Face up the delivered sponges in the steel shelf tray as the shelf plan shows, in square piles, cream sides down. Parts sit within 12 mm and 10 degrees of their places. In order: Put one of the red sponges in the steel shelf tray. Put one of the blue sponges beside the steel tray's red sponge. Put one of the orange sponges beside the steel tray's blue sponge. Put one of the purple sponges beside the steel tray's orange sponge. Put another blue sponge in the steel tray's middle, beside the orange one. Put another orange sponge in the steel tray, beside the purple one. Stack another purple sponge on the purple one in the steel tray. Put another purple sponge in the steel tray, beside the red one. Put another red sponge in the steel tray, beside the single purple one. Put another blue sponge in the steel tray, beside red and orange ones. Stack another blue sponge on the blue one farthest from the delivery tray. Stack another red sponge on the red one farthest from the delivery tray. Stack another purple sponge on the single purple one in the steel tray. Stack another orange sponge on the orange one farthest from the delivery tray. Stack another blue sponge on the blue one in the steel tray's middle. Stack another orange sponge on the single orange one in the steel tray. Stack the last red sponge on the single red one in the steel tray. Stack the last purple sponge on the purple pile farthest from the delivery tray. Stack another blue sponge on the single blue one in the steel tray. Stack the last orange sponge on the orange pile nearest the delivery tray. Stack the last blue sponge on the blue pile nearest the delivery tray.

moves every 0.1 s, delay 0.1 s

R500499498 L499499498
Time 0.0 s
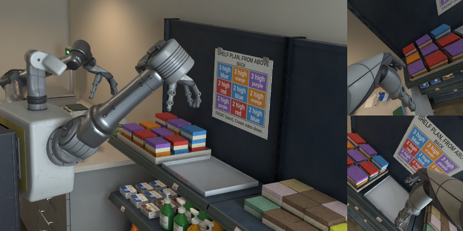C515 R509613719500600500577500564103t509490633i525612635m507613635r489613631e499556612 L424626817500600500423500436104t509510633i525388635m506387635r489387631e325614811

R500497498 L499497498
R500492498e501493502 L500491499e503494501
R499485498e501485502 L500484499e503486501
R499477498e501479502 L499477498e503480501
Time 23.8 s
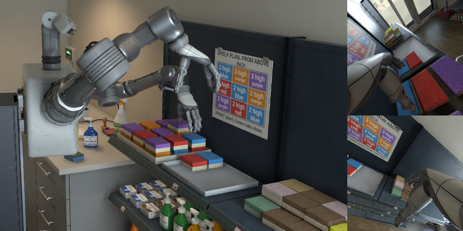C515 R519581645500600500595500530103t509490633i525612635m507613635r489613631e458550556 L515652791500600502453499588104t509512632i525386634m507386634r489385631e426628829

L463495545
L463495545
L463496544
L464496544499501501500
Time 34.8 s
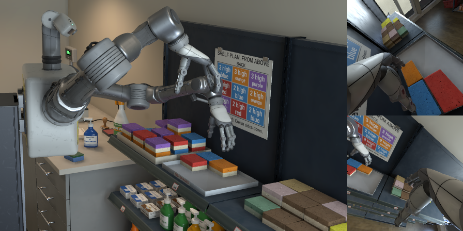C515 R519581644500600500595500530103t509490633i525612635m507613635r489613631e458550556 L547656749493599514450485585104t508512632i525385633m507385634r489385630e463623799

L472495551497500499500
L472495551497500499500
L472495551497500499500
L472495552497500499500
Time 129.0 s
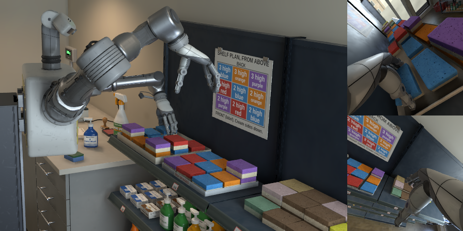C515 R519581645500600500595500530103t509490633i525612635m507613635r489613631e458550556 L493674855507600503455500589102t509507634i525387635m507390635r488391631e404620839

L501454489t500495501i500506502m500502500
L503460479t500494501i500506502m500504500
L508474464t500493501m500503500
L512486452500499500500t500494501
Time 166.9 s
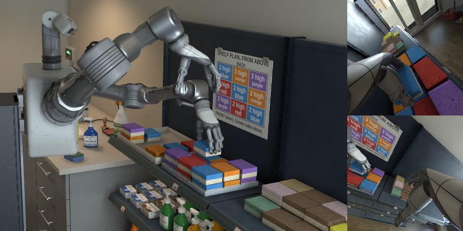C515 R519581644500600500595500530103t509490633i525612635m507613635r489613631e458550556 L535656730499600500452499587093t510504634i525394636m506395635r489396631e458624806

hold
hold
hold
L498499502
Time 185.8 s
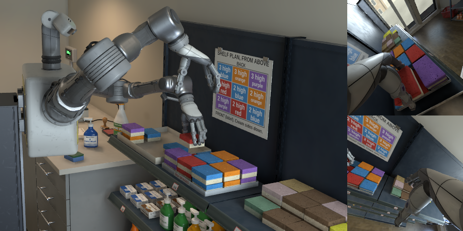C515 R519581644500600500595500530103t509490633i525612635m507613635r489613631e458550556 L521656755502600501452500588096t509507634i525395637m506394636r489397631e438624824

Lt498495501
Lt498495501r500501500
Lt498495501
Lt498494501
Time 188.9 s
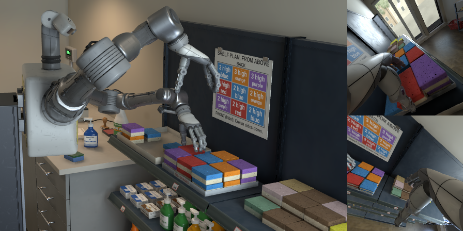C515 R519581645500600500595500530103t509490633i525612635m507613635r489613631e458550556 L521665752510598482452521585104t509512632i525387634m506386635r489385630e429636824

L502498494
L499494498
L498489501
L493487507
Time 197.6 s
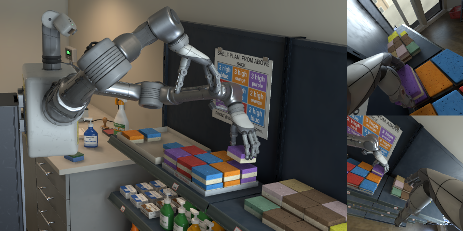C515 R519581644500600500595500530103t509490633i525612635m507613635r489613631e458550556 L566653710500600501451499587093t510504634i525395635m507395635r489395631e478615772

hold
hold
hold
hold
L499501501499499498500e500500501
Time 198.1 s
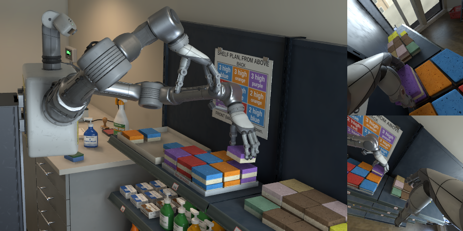C515 R519581644500600500595500530103t509490633i525612635m507613635r489613631e458550556 L566654710500600501451499587093t510504634i525395635m507395635r489395631e478615772

L499504501499498497500
L498510502
L498513501m500501500
L498511501m500501500
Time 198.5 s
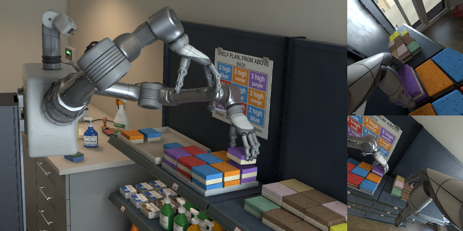C515 R519581644500600500595500530103t509490633i525612635m507613635r489613631e458550556 L566656710502600500450501587093t510504634i525394635m507395635r489395631e477617774

L498507500t500501500m500499500r500499500
Li500499500
Lt500501500i500498500m500498500r500498500
L498499501t500501500i500498500r500498500
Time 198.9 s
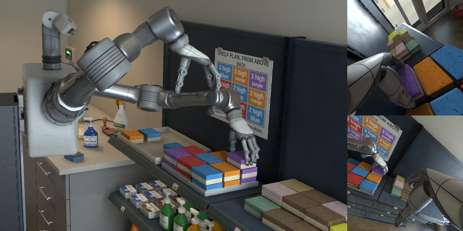C515 R519581644500600500595500530103t509490633i525612635m507613635r489613631e458550556 L566659710502600500450501587094t510505633i525394635m507395635r489395631e477619773

L499498501t499503500i500497500m500497500r500497500
L499495501t499507499i500494500m500493500r500493500
L498488500t500501500i500499500m500498500r500498500
L497476501t500501500i500498500m500497500r500497500
L495466504t500502499i500497499m500496499r500497499
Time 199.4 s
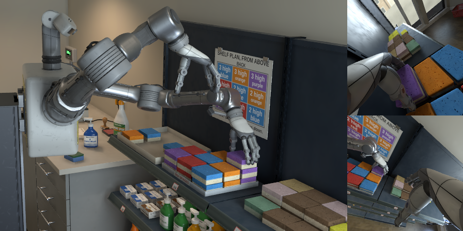C515 R519581644500600500595500530103t509490633i525612635m507613635r489613631e458550556 L567658710502600500450501587104t509511633i525388635m507389635r489388631e477618773

L488467514m500496499
L480476526t500502499
L472490538
L467500546e476509545
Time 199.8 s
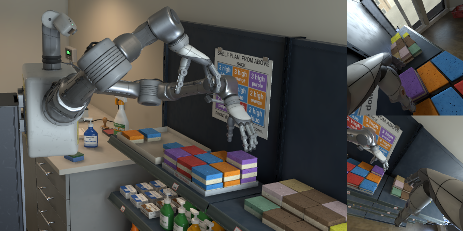C515 R519581644500600500595500530103t509490633i525612635m507613635r489613631e458550556 L563646715503600500450501587104t508512632i525386634m507386634r489385631e476614780

L464507549e472511546
L464508549500501501500e470510543
L464509548
L464508548
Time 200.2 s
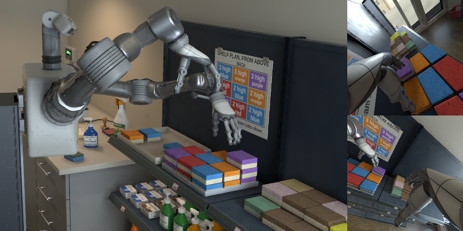C515 R519581645500600500595500530103t509490633i525612635m507613635r489613631e458550556 L550647734504600500450502587104t508513632i525385634m507385634r489385630e464618800

L464509548
L464508549500501502500
L464509549
L464508549
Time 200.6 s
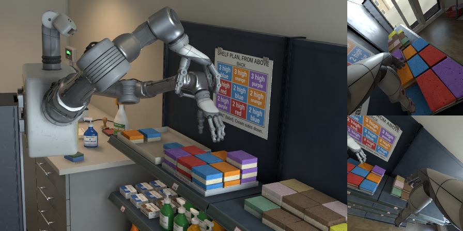C515 R519581644500600500595500530103t509490633i525612635m507613635r489613631e458550556 L538650751503600500451502587104t508513632i525385634m507385634r489385630e449622816

L464509549
L464508549
L464508548
L464508548500501502500
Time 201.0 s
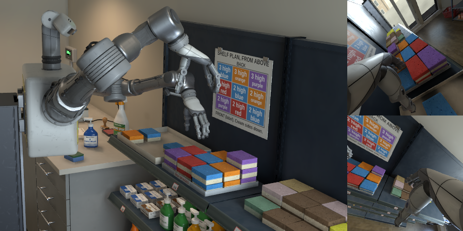C515 R519581645500600500595500530103t509490633i525612635m507613635r489613631e458550556 L522654773503600500451501587104t508513632i525385634m507385634r489385630e432622828

L465509548
L465509549e460490516
L464508548
L464507548
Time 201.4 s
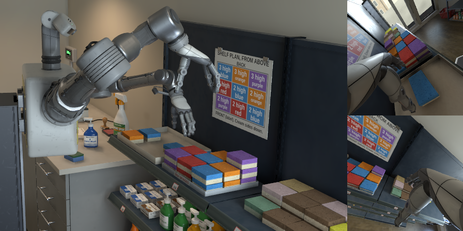C515 R519581645500600500595500530103t509490633i525612635m507613635r489613631e458550556 L509657793502600500452501588104t508513632i525385634m507385634r489385630e414620836

L465508547500501501500
L465508548
L465508548
L465508547
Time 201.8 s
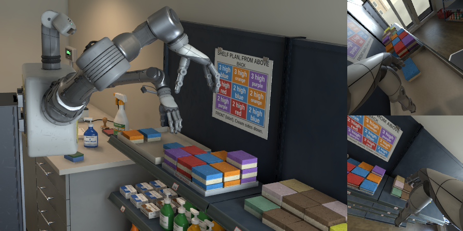C515 R518581645500600500595500530103t509490633i525612635m507613635r489613631e458550556 L495661813501600500453501588104t508513632i525385634m507385634r489385630e398616840

L465508546
L465508546
L469507541501501502500
L474507535e491492501
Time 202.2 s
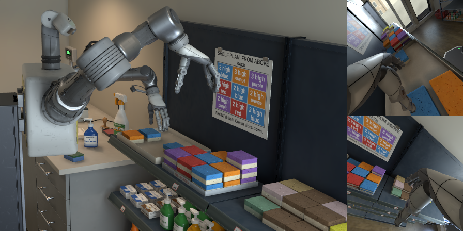C515 R518581645500600500595500530103t509490633i525612635m507613635r489613631e458550556 L483664830501600499453501588104t508513632i525385634m507385634r489385630e386612842

L482506524e494496500
L489505514e498500500
L494503505
hold
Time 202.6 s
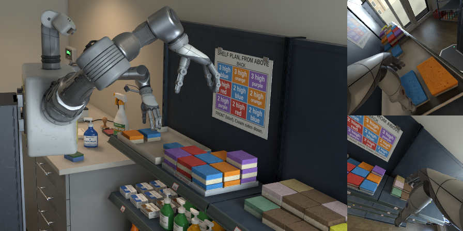C515 R518581645500600500595500530103t509490633i525612635m507613635r489613631e458550556 L473667844500600500453500588104t508513632i525385634m507385634r489385630e382610842

L499499498
hold
hold
hold
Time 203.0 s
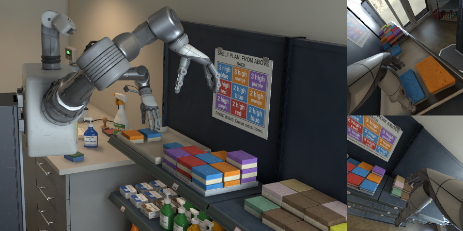C515 R518581645500600500595500530103t509490633i525612635m507613635r489613631e458550556 L473667844500600500453500588104t508513632i525385634m507385634r489385630e382610842

L500499499
L501499498
hold
hold
L499499499
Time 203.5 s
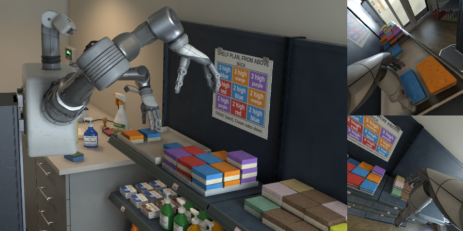C515 R518581645500600500595500530103t509490633i525612635m507613635r489613631e458550556 L473667844500600500453500588104t508513632i525385634m507385634r489385630e383610842

hold
L499504499
L500513499
L500520499500501500500t500497501i500503501m500502501r500502501
L499521499t500495501m500501500
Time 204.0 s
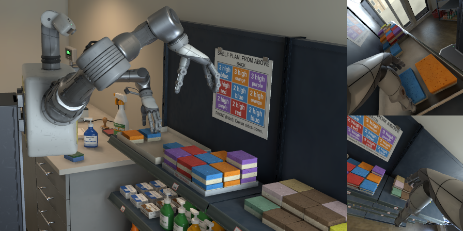C515 R518581645500600500595500530103t509490633i525612635m507613635r489613631e458550556 L473671844500600500453500588104t508513632i525385634m507385634r489385630e383612842

L499516499t500499501i500501501m500501501r500501501
L499510499t500498501i500503501m500504500r500503500
L499504499t500498501r500505500
L499502499i500499500m500504500
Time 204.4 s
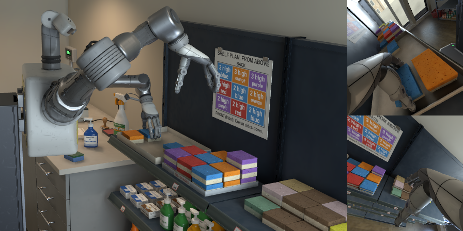C515 R519581645500600500595500530103t509490633i525612635m507613635r489613631e458550556 L474677844500600500454500589104t509511633i525387635m507389635r489388631e384616841

Lt500494501i499500500m500500501r499503500
Lt500489502i500504501m500501500
L499497499t500490502i500506502m500501500r500501500
L499491499t500492502i500506502m500502500r500502500
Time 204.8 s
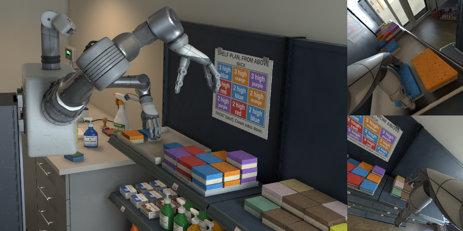C515 R518581645500600500595500530103t509490633i525612635m507613635r489613631e458550556 L474678844500600500454500589102t509507633i525387634m507390635r489391631e384616841

L501480496t499493502
L505469491t499493502r500503501
L513467481t499493501
L523474469t499493501e516494501
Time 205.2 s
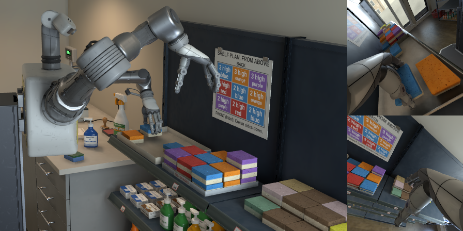C515 R518581645500600500595500530103t509490633i525612635m507613635r489613631e458550556 L475669842500600500454500589101t509507634i525388635m507391635r489392631e384613842

L530482461t499494501r500501500
L534488458499499500500t498495500
L535491456499499499500t498494500i500505501m500501500
L534492456t498494500
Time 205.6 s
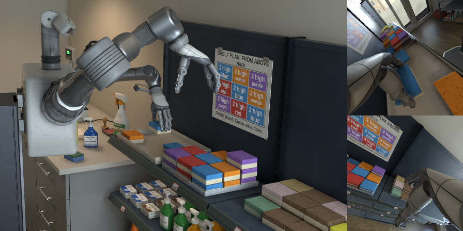C515 R519581645500600500595500530103t509490633i525612635m507613635r489613631e458550557 L488663827499600500453500588098t510504634i525389635m507392635r489393632e392613842

L533491456t498494500i500505501m500502500
L533491456t498494500i500503501m500502500
L534491456500499499500t498496500i500502501
L534492457t498498500
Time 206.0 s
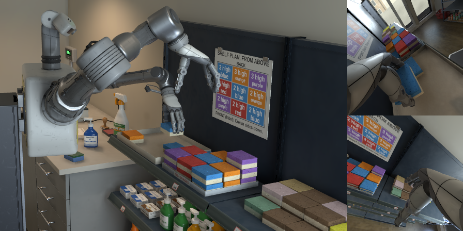C515 R518581645500600500595500530103t509490633i525612635m507613635r489613631e458550556 L502660809499600500453500588094t510502634i525391636m507393635r489393632e405617839

L534492457t498499500i500502500
L533492457t498499500i500502500
L533492456t499499500m500499500r500499500
L533491457500499499500t499498500m500501500e542501481
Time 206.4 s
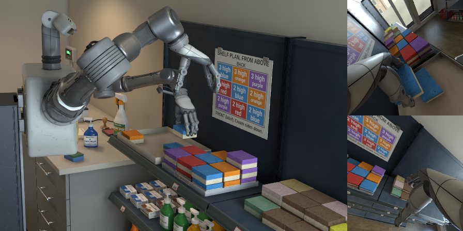C515 R519581645500600500595500530103t509490633i525612635m507613635r489613631e458550556 L516657791499600500453499588094t510503634i525392636m507394635r489394632e421620834

L533491457t499498500e542499479
L533492457t499498500m500501500
L531494460t499499500r500499500
L527498466t499499500
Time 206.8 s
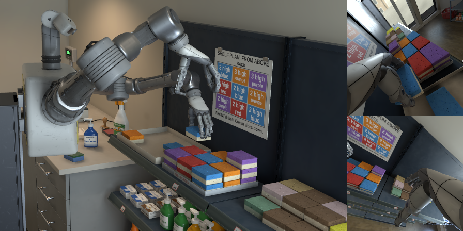C515 R519581645500600500595500530103t509490633i525612635m507613635r489613631e458550556 L530654773499600500452499588093t510502634i525392635m507394635r489393632e437620825

L519502475t499499500
L510506486t499499500r500499500
L503506495t499499500
Lt499499500
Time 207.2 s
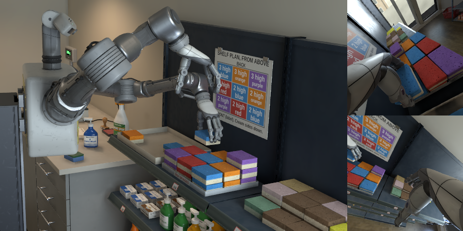C515 R519581644500600500595500530103t509490633i525612635m507613635r489613631e458550556 L537655764500600500452499588094t510503633i525392635m507394635r489392632e447621817

L498501501t499499500r500499500
Lt499499500
Lt499499500
Lr500499500
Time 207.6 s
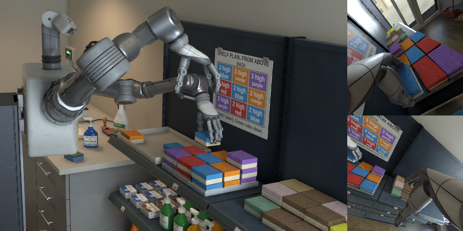C515 R519581645500600500595500530103t509490633i525612635m507613635r489613631e458550556 L537656764500600500452500588094t510503633i525392635m507394635r489391632e447622817

hold
L497499502
Lr500499500
hold
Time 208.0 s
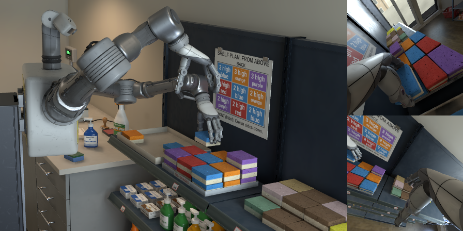C515 R519581644500600500595500530103t509490633i525612635m507613635r489613631e458550556 L537656764500600500452500588094t510503633i525392635m507394635r489390632e447622817

hold
Lr500499500
hold
L499501501
L500505501500501499500r500499500
L499516501
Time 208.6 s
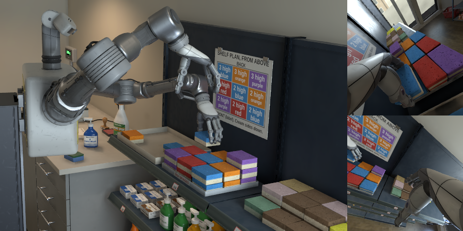C515 R519581644500600500595500530103t509490633i525612635m507613635r489613631e458550556 L537656764500600500452500588094t510503633i525392635m507394635r489388632e447622817

L498524501
L497526500r500499500
L497522499
L497514499
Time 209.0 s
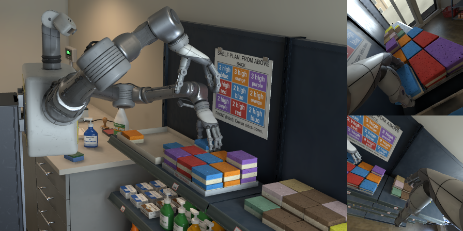C515 R519581644500600500595500530103t509490633i525612635m507613635r489613631e458550556 L537664764501600500453500588094t510503633i525392635m507394635r489387632e446627816

L498507500t500501500i500499500m500499500
L498502500
Lt500502500i500499500m500498500r500499499
L498500501i500499500m500498500r500498499
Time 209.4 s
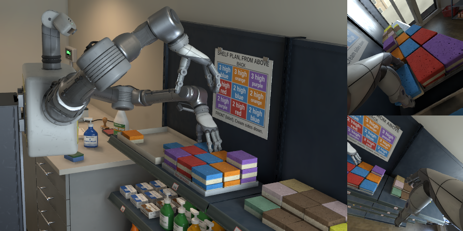C515 R519581644500600500595500530103t509490633i525612635m507613635r489613631e458550556 L537669764501600500453500588096t510504633i525390635m507394635r489387632e445629816

L498499502499500500500t500503500i500497499m500496500r500496498
L498495503495500497500t499507499i500493497m500494499r500493496
L498491503490499495500t499507499i499492496m500494499r500493496
L497490503487499493500i499495498r500496497
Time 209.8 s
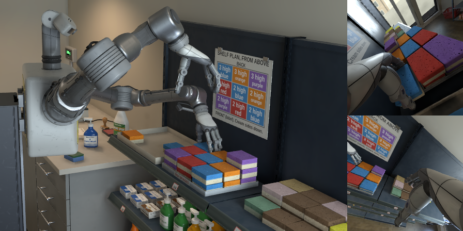C515 R519581644500600500595500530103t509490633i525612635m507613635r489613631e458550556 L537668764503600496453505588104t509510633i526385634m507388635r489381629e444629817

L497490501487499493500i499500500r500500499
L500494496i500503502r500502501
L504497491497500499500i500504502r500502502
L506499488r500503502
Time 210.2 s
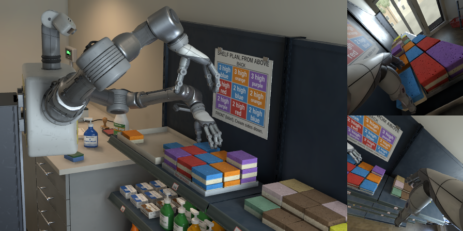C515 R518581645500600500595500530103t509490633i525612635m507613635r489613631e458550556 L537665763510598482453521586104t508513632i525383633m507386634r489380627e439634818

L505500489t500499500r500503502
L502499493r500503501
L500497496r500502501
L498492500
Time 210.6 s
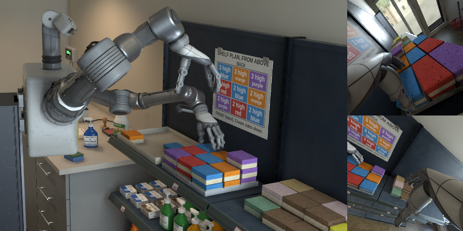C515 R519581644500600500595500530103t509490633i525612635m507613635r489613631e458550556 L539665759510598482453521586104t509512632i525386634m507386634r489383629e442634816

L496487503r500501501
L487487511
L477492519501500500500e482493517
L465498529502500501500
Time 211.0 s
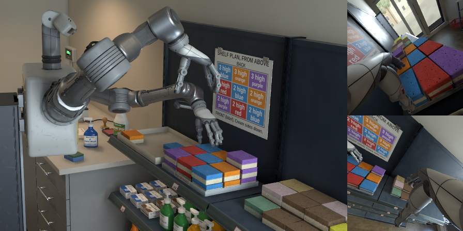C515 R519581644500600500595500530103t509490633i525612635m507613635r489613631e458550556 L536661762510598482453521586104t509512632i525386634m507386634r489385630e441632818

L458501535502500502500
L455502538502501502500
L454503538503501502500
L455504537503501502500
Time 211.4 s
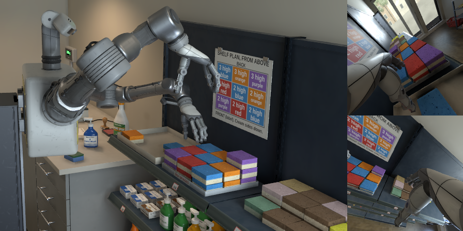C515 R518581645500600500595500530103t509490633i525612635m507613635r489613631e458550556 L520661776509599485453517586104t509512632i525386634m507386634r489385630e426630828

L455504537503500503500
L455504537502500503500
L454503537502501503500
L455503537503501502500
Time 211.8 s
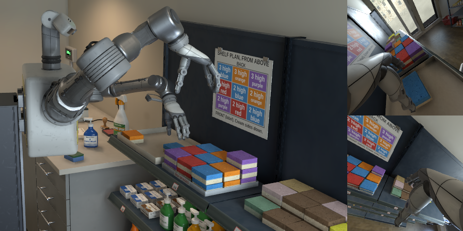C515 R519581645500600500595500530103t509490633i525612635m507613635r489613631e458550556 L503663792507599489452513587104t509512632i525386634m507386634r489385630e407626836

L455503537503500502500
L455504537503500503500e459478508
L455504537503501503500e461475506
L455503537503501502500
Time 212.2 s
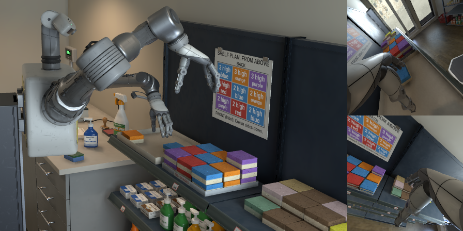C515 R518581645500600500595500530103t509490633i525612635m507613635r489613631e458550556 L485665807504600493453508588104t509512632i525386634m507386634r489385631e389618841

L455503537502500502500
L455504537502500503500
L456504537503500503500
L460503533503501502500
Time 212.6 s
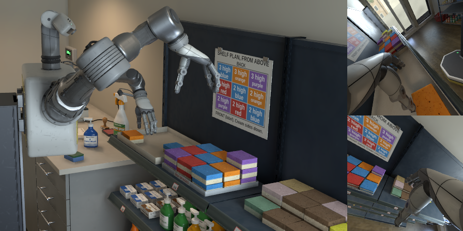C515 R518581645500600500595500530103t509490633i525612635m507613635r489613631e458550556 L467666823502600497453504588104t509512632i525386634m507386634r489385631e373608842

L466502528503501502500
L475502519
L484502512
L492500505
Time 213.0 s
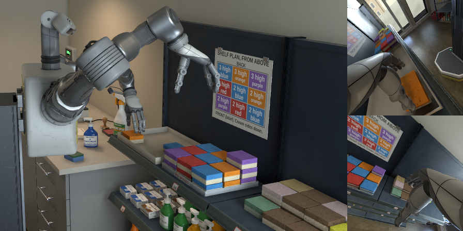C515 R518581645500600500595500530103t509490633i525612635m507613635r489613631e458550557 L456667833501600500454501589104t509512632i525386634m507386634r489385631e363599840

hold
L499499499
hold
hold
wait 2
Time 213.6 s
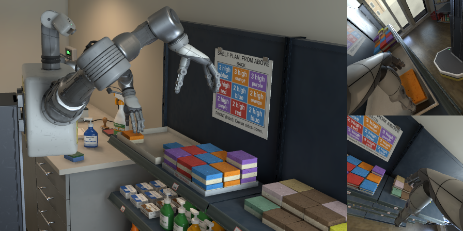C515 R519581645500600500595500530103t509490633i525612635m507613635r489613631e458550557 L454668834500600500454500589104t509512632i525386634m507386634r489385631e362598840

L499499498
hold
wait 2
L499508499500501500500
L499517500500502500500t500499501i500502501m500502501r500503501
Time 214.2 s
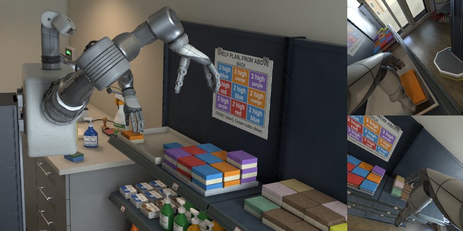C515 R518581645500600500595500530103t509490633i525612635m507613635r489613631e458550557 L454668834500600500454500589104t509512632i525386634m507386634r489385631e362598840

L499522500t500498501m500501500
L499520500t500493501i500504501m500502500r500506501e503513500
L499514499t500497501m500502500r500502500e502508500
L499507498m500504500r500504500
